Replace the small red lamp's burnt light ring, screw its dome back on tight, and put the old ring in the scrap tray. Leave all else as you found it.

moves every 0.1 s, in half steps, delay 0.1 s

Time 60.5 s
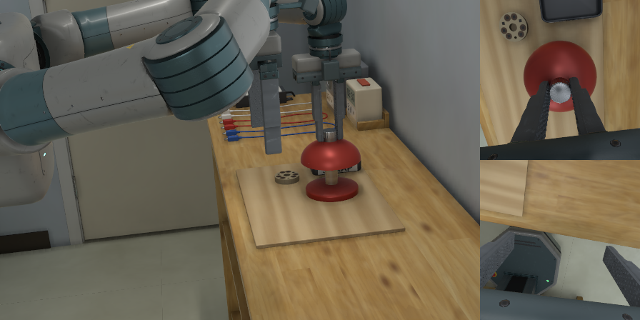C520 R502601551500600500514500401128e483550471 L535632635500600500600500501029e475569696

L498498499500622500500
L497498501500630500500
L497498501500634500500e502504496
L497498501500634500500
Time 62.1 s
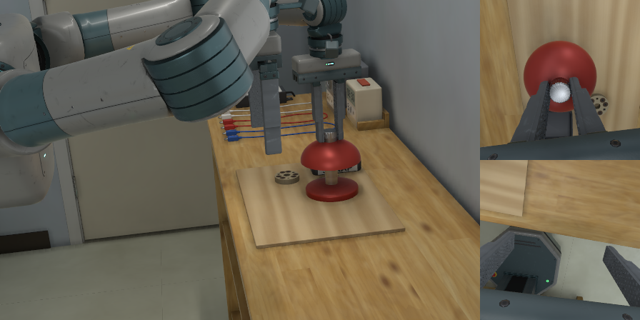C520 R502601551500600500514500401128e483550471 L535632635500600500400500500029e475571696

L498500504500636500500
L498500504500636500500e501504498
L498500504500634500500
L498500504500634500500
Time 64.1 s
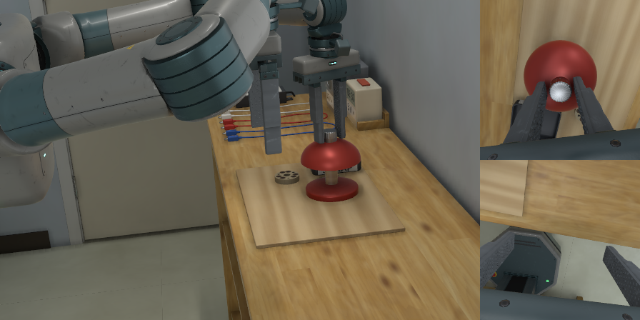C520 R502601551500600500514500401128e483550471 L535632635500600500420500440039e475570696

L497498501500364500500e503494495
L497498501500366500500
L497498501500366500500
L497498501500364500500
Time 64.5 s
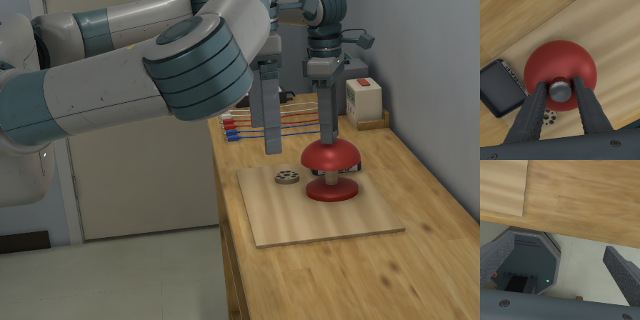C520 R502601551500600500514500401128e483550471 L535632635500600500488500401039e475570696

L497498501500364500500e503496495
L497498501500364500500
L497498501500364500500
L497500501498364499500
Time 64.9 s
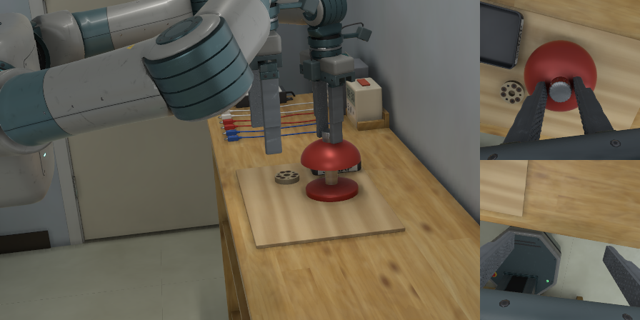C520 R502601551500600500514500401128e483550471 L534632635500600501564501423039e475569696

L499502502498366499500e500502500
L499502502500370500500
L497500501500382500500
L498498499500420500500
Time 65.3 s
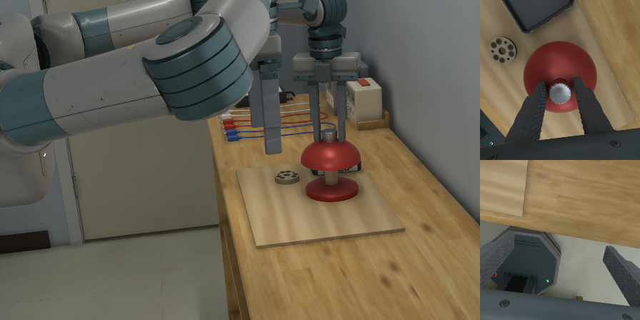C520 R502601551500600500514500401128e483550471 L535633635500600500599500490039e475569696

L498498499500458500500
L497498501500488500500
hold
hold
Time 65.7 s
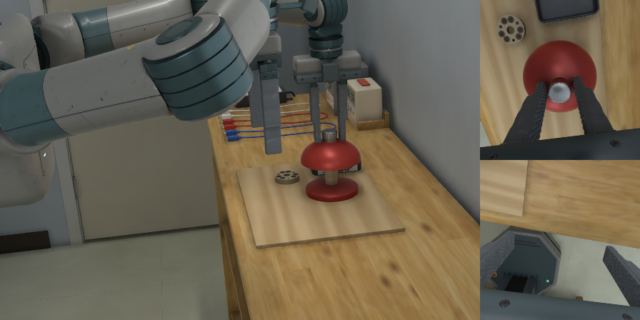C520 R502601551500600500514500401128e483550471 L535633635500600500600500508039e475569696

L497498501500534500461
L497498501500568500500e502500496
L497500501500602500500
L497502501500616500500
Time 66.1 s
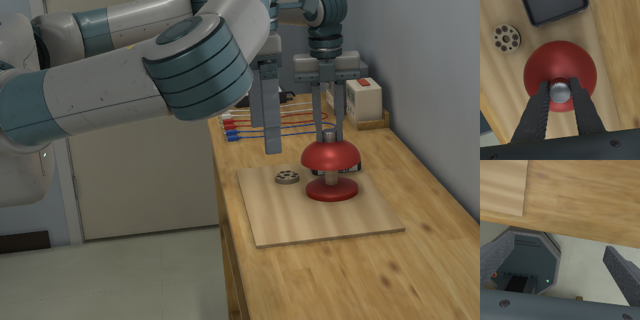C520 R502601551500600500515500401128e483550471 L535632635500600500597500477029e475569696

L497504501500624500500
L497504501500626500500e501510498
L497506501500626500500
L497508501500626500500e501506498
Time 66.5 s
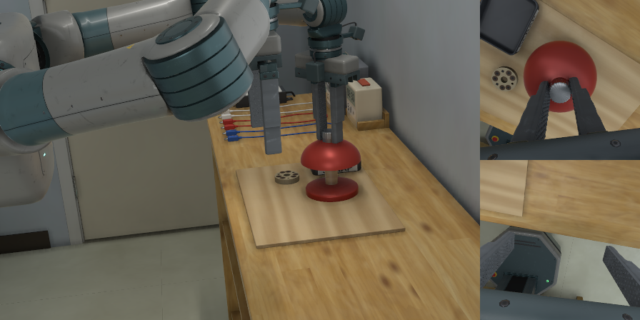C520 R502601551500600500514500401128e483550470 L535632635500600500556500417029e475570696

L497508501500626500500e501506498
L497510501500626500500e500510500
L497510501500626500500e501508498
L497512501500626500500
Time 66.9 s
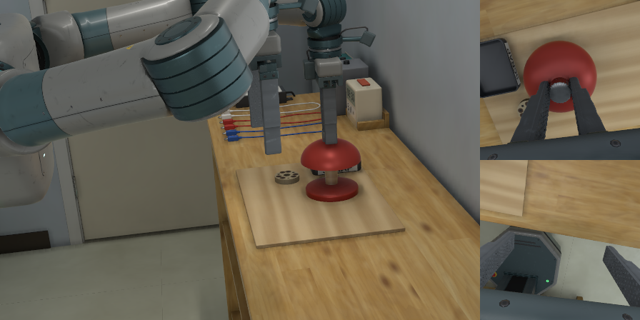C520 R502601551500600500514500401128e483550471 L535633635501600500484500401029e475570696

L497514501500626500500
L496514503502626501500
L496514503502626501500e501510498
L496514503502626501500e501506498
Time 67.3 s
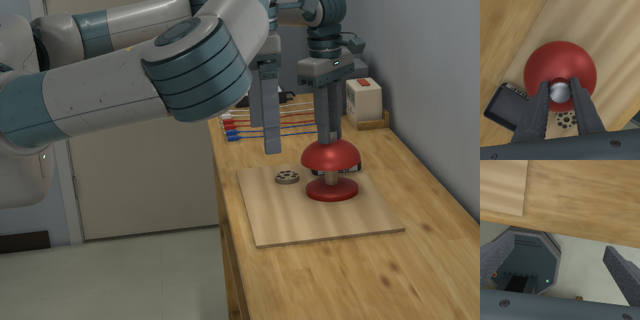C520 R502601551500600500514500401128e483550471 L535633635500600500421500439029e475571696

L496514503502626501500
L496514503500626500500
L498514504500626500500
L498514504500626500500
